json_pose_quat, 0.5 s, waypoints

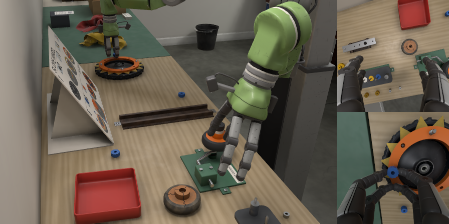R 477 -523 875, 0 0 -100, -2 100 0, 19, tips 18 -17 146, 18 18 146, -18 7 142, -18 -5 142. L 399 527 1030, 32 -1 -95, -26 -96 -8, 126, tips 18 74 147, 18 -74 147, -18 -74 147, -18 74 147. Base. Camera 677 1061 1438, -25 -84 -48, -96 28 1
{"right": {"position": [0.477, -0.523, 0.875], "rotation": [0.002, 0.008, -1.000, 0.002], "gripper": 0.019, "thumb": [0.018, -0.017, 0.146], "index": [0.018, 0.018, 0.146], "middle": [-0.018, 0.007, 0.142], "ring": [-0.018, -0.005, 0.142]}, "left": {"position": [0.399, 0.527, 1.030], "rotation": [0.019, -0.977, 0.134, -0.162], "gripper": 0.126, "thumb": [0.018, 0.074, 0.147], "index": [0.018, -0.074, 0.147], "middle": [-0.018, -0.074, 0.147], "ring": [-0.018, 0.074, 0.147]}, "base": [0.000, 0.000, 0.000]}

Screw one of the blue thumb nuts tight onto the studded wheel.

{"right": {"position": [0.469, -0.539, 0.875], "rotation": [0.003, -0.505, -0.863, 0.002], "gripper": 0.004, "thumb": [0.018, -0.003, 0.140], "index": [0.018, -0.004, 0.137], "middle": [-0.018, -0.001, 0.139], "ring": [-0.018, 0.003, 0.138]}}
